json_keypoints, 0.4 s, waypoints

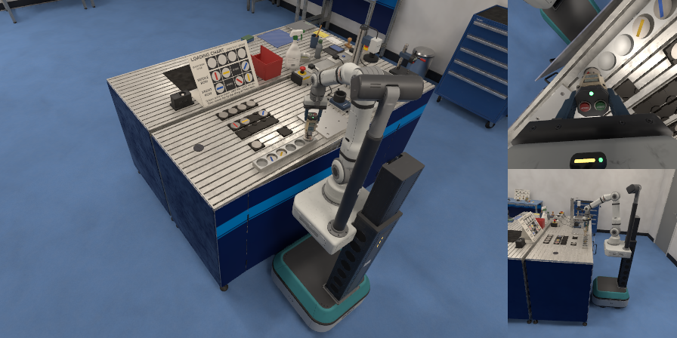R 423 -126 1062, 0 0 -100, 61 79 0, 54. Base. Camera -477 921 2071, 55 -42 -72, -58 -82 3
{"arm": {"points": [423.2, -126.1, 1182.0, 400.8, -155.2, 1061.9, 445.8, -96.7, 1062.1]}, "base": [0.0, 0.0, 0.000]}

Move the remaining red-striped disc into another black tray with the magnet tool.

{"arm": {"points": [487.0, -95.2, 1210.7, 472.8, -122.7, 1090.5, 502.0, -65.9, 1091.0]}}
